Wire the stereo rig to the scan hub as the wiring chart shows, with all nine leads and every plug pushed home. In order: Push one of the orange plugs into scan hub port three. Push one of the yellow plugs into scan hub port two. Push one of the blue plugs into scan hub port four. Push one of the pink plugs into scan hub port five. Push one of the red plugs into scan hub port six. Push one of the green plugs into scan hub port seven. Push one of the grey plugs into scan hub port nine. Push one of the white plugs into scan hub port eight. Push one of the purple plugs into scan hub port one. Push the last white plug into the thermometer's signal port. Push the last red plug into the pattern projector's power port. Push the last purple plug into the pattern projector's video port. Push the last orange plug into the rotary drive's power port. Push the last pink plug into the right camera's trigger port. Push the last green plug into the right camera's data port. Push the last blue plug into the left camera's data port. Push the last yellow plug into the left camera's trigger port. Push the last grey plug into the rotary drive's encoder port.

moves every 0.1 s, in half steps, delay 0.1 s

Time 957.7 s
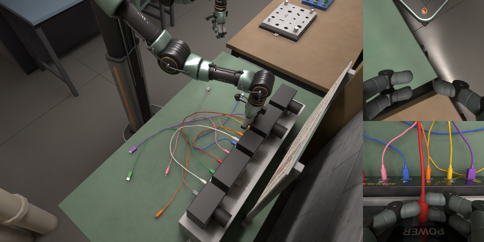C555 R566696386502600502559497581005t500488628i512509631m488510631e492633415 L547693533501600500470500595026t500522630i512479630m488479630e481655571

R502498496
R499498498
R499498498
hold
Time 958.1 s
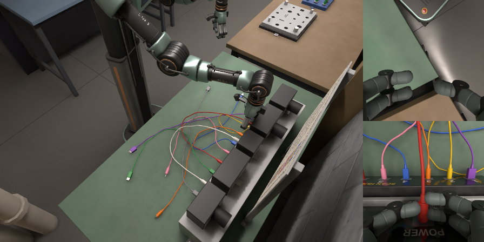C555 R566696386503600501559497581005t500488628i512509631m488511631e490635416 L548693533500600500470500595026t500522630i512479630m488479630e481655571

hold
R499498498t500512493i500489494m500488493
Rt500505497i500497497m500495496
R497498499t500496500i500505499m500504498
R496496501t500493501i500508500m500507499
R492486506t500493501i500508500m500507499
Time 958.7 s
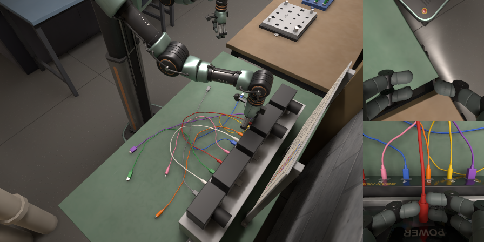C555 R566696386503600501559497581009t500486628i512512630m488513630e490636416 L548693533500600500470500595026t500522630i512479630m488479630e481655571

R484474513500502500500t500495501m500504500
R461466531500510500500t500499500i500502500
R433464544500518500500
R406480536500528500500t500501500
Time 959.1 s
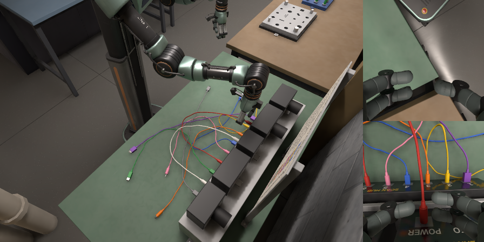C555 R560690391503600501563497578020t500481629i512518630m488518630e486640419 L548693532500600500470500595026t500522630i512479630m488479630e481655571

R387502518500540500500
R381520498501550502500
R382528485503556501500
R384530481502558499500
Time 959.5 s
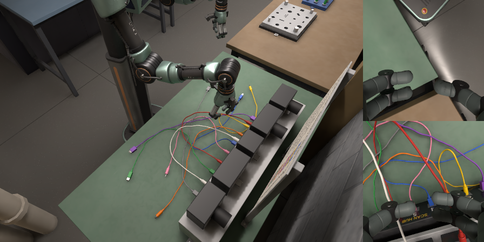C555 R536691394504600500584497554019t500482629i512518630m488518630e466652424 L548693533500600500470500595026t500522630i512479630m488479630e481655571

R384532481500558500500
R388534483500558500500
R388536483500558500500
R390538482502558499500
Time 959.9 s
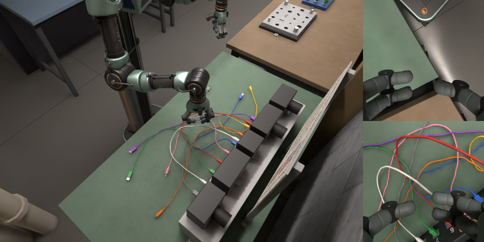C555 R511699390504600498599496512019t500482629i512518630m488518630e438656417 L548693533500600500470500595026t500522630i512479630m488479630e481655571

R391540484502558499500
R392538483500558500500
R392538483500558500500
R391540484500558500500
